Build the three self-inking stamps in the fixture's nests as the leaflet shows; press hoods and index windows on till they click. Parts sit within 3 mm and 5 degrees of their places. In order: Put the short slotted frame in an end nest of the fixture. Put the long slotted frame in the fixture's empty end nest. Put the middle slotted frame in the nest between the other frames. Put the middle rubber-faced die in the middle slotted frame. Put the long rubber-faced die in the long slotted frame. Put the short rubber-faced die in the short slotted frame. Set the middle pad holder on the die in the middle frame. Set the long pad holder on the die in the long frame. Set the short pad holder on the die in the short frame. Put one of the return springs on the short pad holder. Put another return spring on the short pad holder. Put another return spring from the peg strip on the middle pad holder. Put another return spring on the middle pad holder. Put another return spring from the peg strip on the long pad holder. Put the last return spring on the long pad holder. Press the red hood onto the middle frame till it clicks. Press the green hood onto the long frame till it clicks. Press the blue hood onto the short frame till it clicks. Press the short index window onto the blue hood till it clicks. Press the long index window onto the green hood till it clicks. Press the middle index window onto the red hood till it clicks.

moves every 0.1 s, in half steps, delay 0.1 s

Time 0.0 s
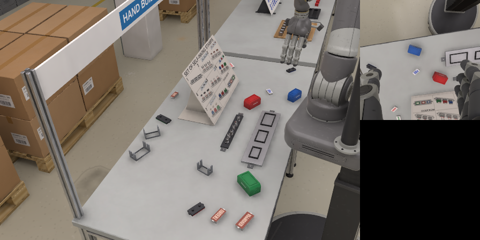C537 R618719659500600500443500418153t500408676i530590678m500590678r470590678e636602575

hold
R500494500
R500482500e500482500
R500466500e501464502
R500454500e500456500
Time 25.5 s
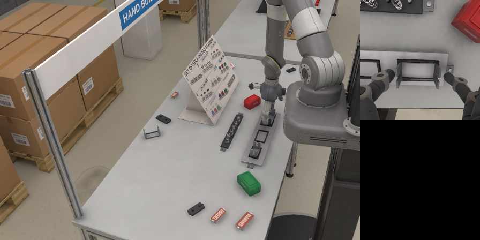C537 R583776619500600503540497592101t500436676i530622659m500561678r470622659e584608607

R482452494500468500500t500505500i500501499r500501499
R464444491498438501500m500496500
R440456484497416500500m500495500
R423476478499404498500t500503500e484484477
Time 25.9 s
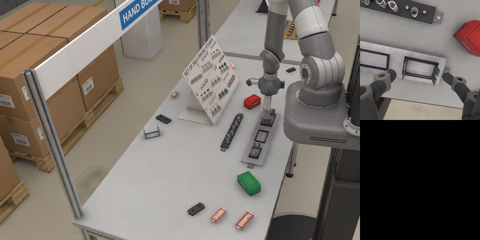C537 R579766618499600503516498599095t500440676i530624657m500557678r470622659e587600600

R413490476499400498500
R411494477499400498500t500503500
R413498476499400498500t500498500
R413500476499400498500t500501500i500499501m500495500r500501499
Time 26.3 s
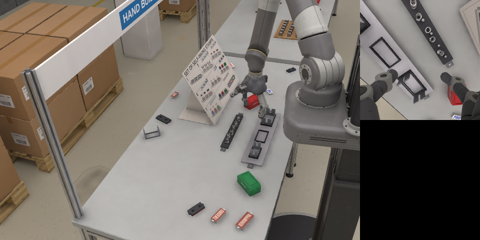C537 R561763613499600501443498582089t500442676i530624657m500554678r470623659e582598596

R413500476499400498500t500502500i500500499m500499500r500502498
R411500477500398500500i500499500m500496500
R413500479500400500500i500501499m500502500r500503497e482526520
R410502479500408500500e481530524
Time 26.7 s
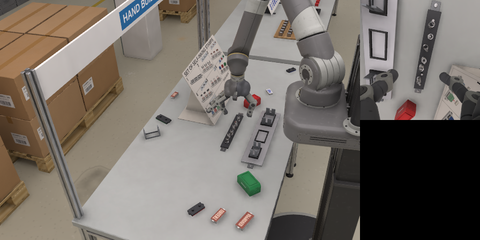C537 R541763608500600500401500517085t500443676i530623658m500551678r470622659e577602598

R395500483500442500500e463532515
R378500484500478500500r500504496e445536506
R371500485500496500500e439540501
R372500489e438542500
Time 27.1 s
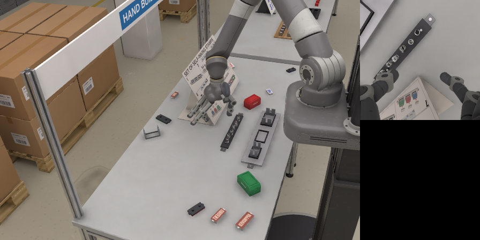C537 R518763604500600500404500471086t500444676i530625657m500553678r470622660e569609601

R371500495e438546500
R372500502e438550497
R370500506e438556494
R371500508e436562491
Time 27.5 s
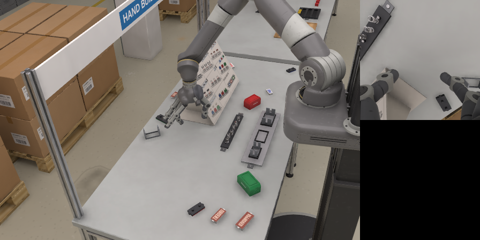C537 R489763602501600500404501471086t500444676i530625657m500553678r470622659e554620601

R373500509e433566485
R374500511e432570478
R380504511e434576474
R394510510
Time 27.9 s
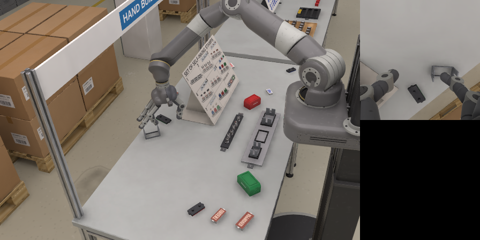C537 R461763604501600500404501471086t500444676i530625657m500553678r470622659e539635598

R428516507
R464520506
R487512506
R497504503
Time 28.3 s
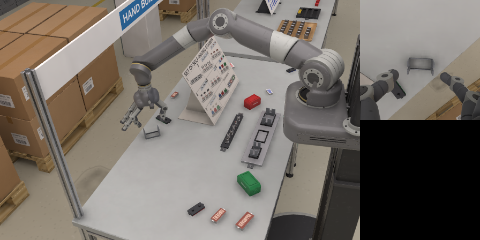C537 R444766605501600500404501471086t500444676i530625657m500553678r470622659e529649592

hold
hold
R501518502
R501536502
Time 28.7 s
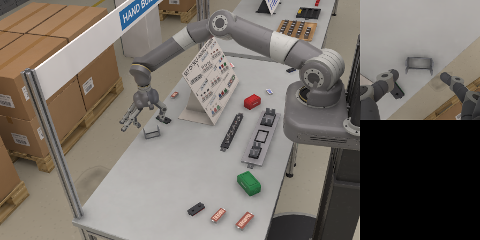C537 R443767605500600500404500471086t500444676i530625657m500553678r470622659e529650592

R500542500
R500536500
R502530499
R500524500t500504500m500496500r500503497
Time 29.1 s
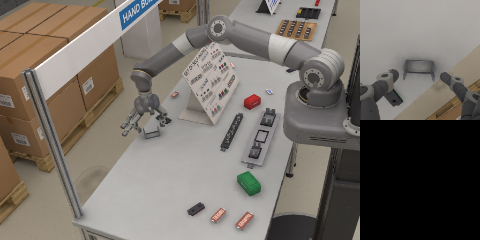C537 R444775605501600500404501471086t500444676i530625657m500553678r470622659e527655592

R500518500t500512500m500488500
R500510500t500512500
Rt500512500m500489500r500503497
Rt500502500i500499501m500497500r500503497
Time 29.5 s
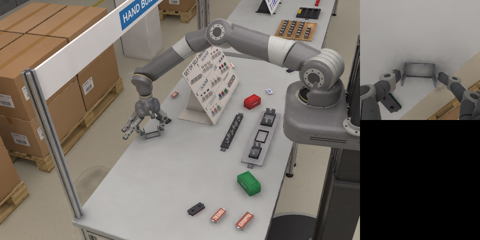C537 R444779605500600500404500471070t500452676i530625657m500544678r470621660e527658592

Rt500504499i500495504m500491498r500501499
Rt500507499i500493506m500485497r500497502
Rt500509499i500493506m500484497r500494505
Rt500511498i500492506m500484497r500493506
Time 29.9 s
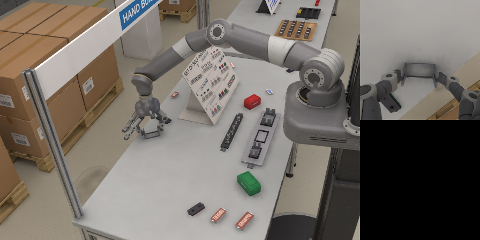C537 R444779605500600500404500471066t500453676i530620661m500542678r470617664e527658592

R500498500i500492506r500495504
R500492500i500492506r500496503
R500478500i500492505r500496503
R502466499i500492505
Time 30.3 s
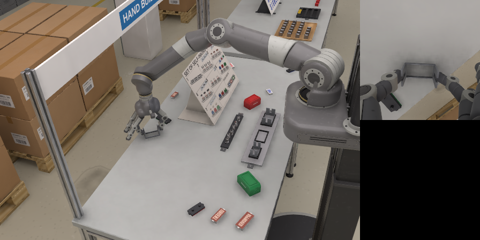C537 R444778605500600500404500471065t500454676i530611668m500542678r470611669e527658592

R502462499i500492505
R501460502i500492505
R501460502i500493504
R500462500
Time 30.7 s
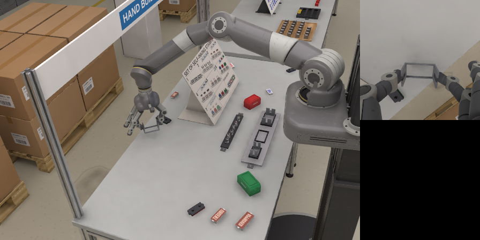C537 R444769605500600500404500471065t500454676i530602674m500542678r470608670e528651592

R500478500
hold
hold
Ri500498500
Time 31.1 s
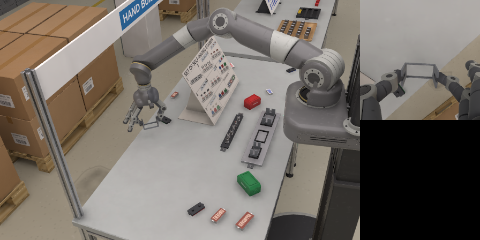C537 R444765606500600500404500471065t500454676i530599675m500542678r470608670e529648592

B499500500
Ri500498501 B491500504
Ri500498501 B476500511
R505496496 B461499516
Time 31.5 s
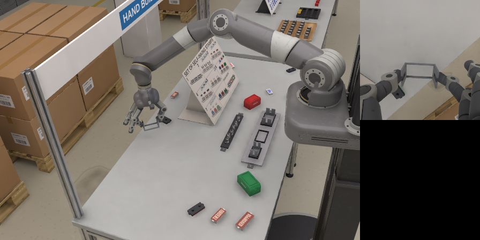C537 R445766603501600500405501470065t500454676i530597675m500542678r470608670e530648591

B453499519
B453499519
B460500516
B473500510
